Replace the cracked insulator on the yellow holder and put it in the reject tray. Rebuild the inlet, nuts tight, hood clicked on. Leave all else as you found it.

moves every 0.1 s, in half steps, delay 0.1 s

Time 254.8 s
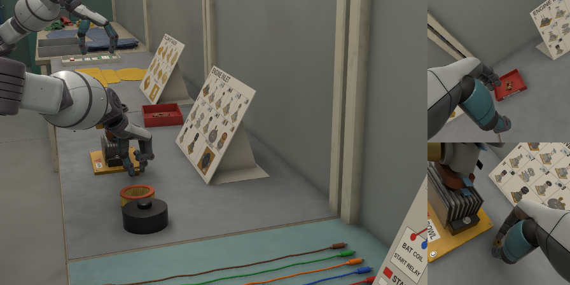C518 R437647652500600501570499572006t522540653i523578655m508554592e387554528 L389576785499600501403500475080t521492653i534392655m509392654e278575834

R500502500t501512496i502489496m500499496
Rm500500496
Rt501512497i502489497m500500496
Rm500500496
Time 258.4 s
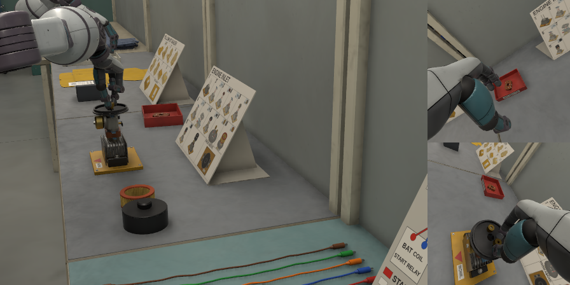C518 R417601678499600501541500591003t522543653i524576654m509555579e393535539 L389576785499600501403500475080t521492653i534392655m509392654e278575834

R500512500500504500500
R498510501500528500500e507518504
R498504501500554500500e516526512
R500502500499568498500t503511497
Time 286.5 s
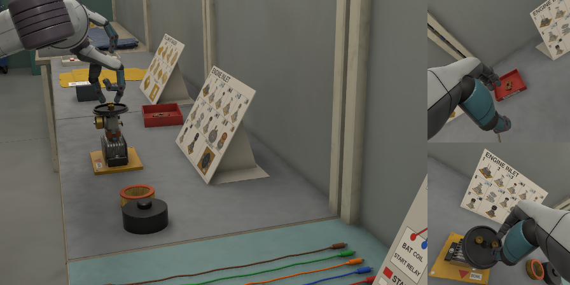C518 R416598678500600499598500517011t522536653i523580655m508555593e406527563 L389576785499600501403500475080t521492653i534392655m509392654e278575834

R502516499504408501500i500498500e452536409
R502516499504416501500t500504500i501495500e455514429
R502512499504424501500i501495500e466516447
R502512499505428503500e478526462
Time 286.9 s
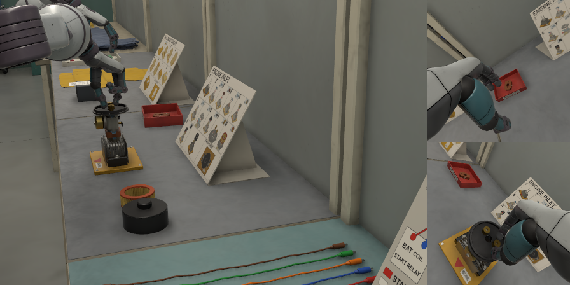C518 R416601678500600499569500573008t522538653i524578655m508555593e397533545 L389576785499600501403500475080t521492653i534392655m509392654e278575834

R504512499505442503500t500499500i500497499e488526476
R504508499504468501500t500506498i501490497m500500498e493512487
Rt501514495i503483494m500499496e497506495
Rt502521493i504477492
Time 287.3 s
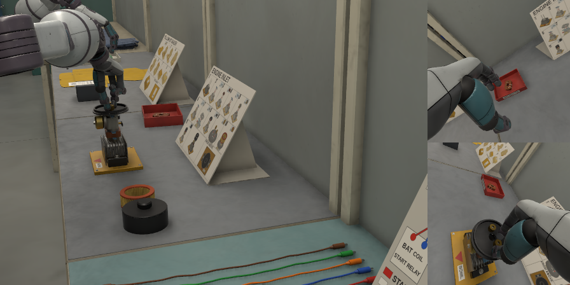C518 R417603678500600501541499591004t522541652i524576655m508555592e394537540 L389577785499600501403499475080t521492653i534392655m509392654e278575834

Rm500500496
R498500501500512500500t502519494m500500496e502504501
R498500499498540501500m500500496
R498500499498564501500m500500496
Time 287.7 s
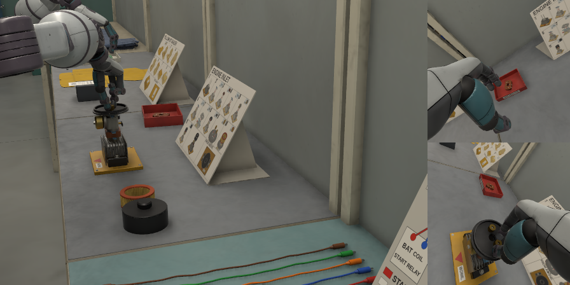C518 R417603678500600501547499588002t521542652i524574655m508554587e394538539 L389577785499600501403499475080t521492653i534392655m509392654e278576834

R498500499500574500500m500500496
R498500499499580498500
R498500499498584499500m500500496e540464574
R498498501498590499500
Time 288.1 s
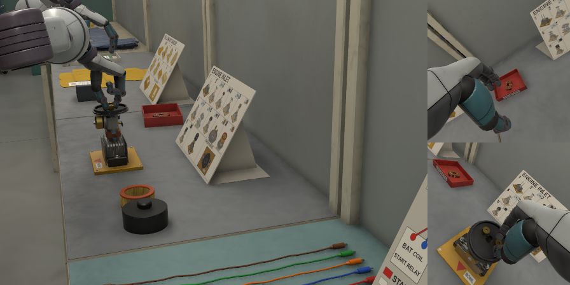C518 R417603678499600502586500551002t520542652i524575655m508554582e398535546 L389576785499600501403499475080t521492653i534392655m509392654e278576834

R496498501498598499500e549450619
R496498501495606497500t504519494m500502498
R496498501495612497500e549460640
R496498501496616499500
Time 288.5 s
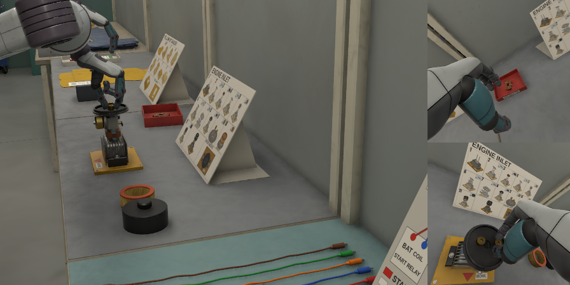C518 R416603678500600502598501482003t521542652i525575655m508556579e408527567 L389577785499600501403499475080t521492653i534392655m509392654e278575834

R498498501496610499500
R499498502494602500500
R499498502496600499500
R499498502496610501500e515508564
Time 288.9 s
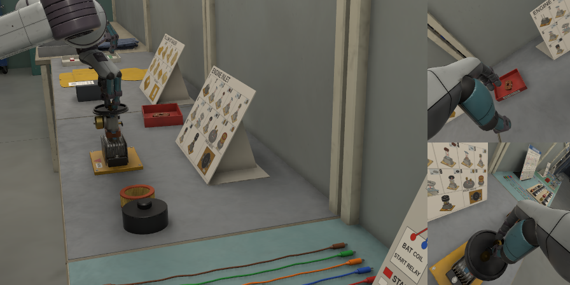C518 R416603679501600501557501418004t521542652i525575655m508556578e415526589 L389577785499600501403499475080t521492653i534392655m509392654e278575834

R499498502496620501500e509500549
R499498502498624501500
R501498502498624501500e503508503
R501498502499624502500
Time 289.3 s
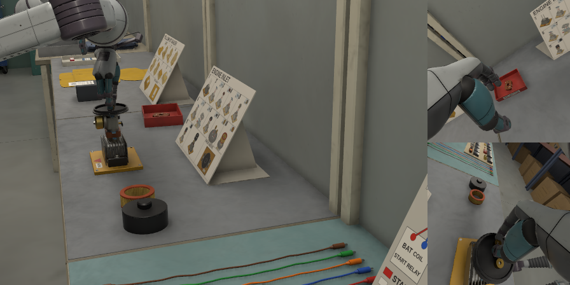C518 R416603679502600500475501403003t521542652i525575655m508556578e417527598 L389577785499600501403499475080t521492653i534392655m509392654e278575834

R501498502501624502500e496508460
R501498502501624502500t505519493i503480492
R502498499501624502500e484502422
R502500499502624501500
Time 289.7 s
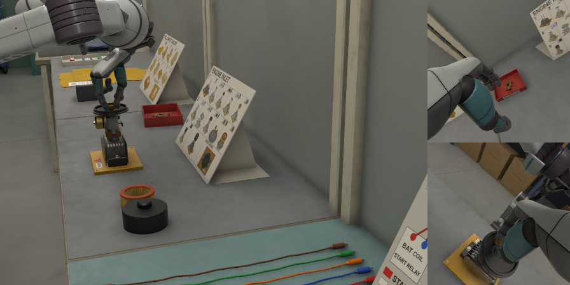C518 R416603679500600498409500459004t522542652i525574654m508556578e416529591 L389576785499600501403500475080t521492653i534392655m509392654e278575834

R502498499502624499500
R501498498502624499500e457498383
R501498498504624499500
R501498498504620499500e437478386
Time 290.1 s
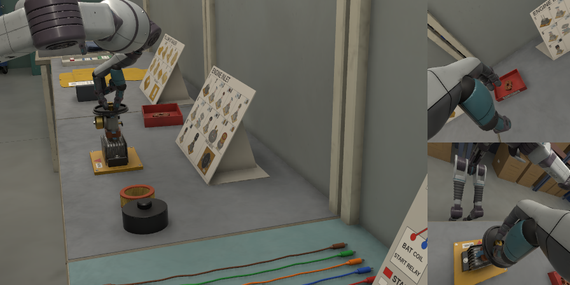C518 R417603679500600497411501545003t520542652i525574654m508556578e410529571 L389576785499600501403500475080t521492653i534392655m509392654e278575834

R502498499506614498500t505515496i501485495
R502498501506600498500t501505499i500495499
R505498503506588498500t498499500i500501500
R507498502503578497500e447430472
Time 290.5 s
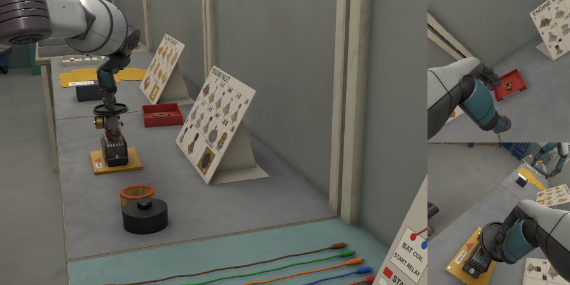C518 R416603678498600499467501594003t521542652i525574654m508556578e398523552 L389576785500600501403500475080t521492653i534392655m509392654e278576834

R504498501503550497500t499499500i500501500
R500498500501520498500t499499500i500501500
Rt500499500
Rt500499499
